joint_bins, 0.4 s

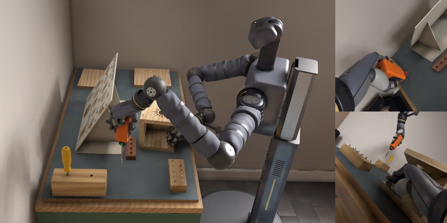R joints 69 -1 -106 112 -24 -60 94, 352 268 40, 41 63 -66, 35 56 75, 0, tips 14 51 121, 22 56 126, 3 54 126, -13 49 122, -28 49 109. L joints 85 83 -46 89 82 -92 8, 474 540 267, 1 1 -100, -100 -9 -1, 36, tips 15 -20 124, 24 -71 125, 7 -71 126, -10 -43 56, -22 -42 51. Torso joints 622. Base. Camera 60 1582 1093, 20 -81 -55, -95 -29 8

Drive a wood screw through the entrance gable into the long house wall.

128 128 128 128 129 128 128 0 129 129 128 128 128 128 128 128 128 128 128 128 128 128 128 133 170 121 189 183 138 124 56 128 128 128 128 128 128 128 128 128 128 128 128 128 128 128 127 128 128 128
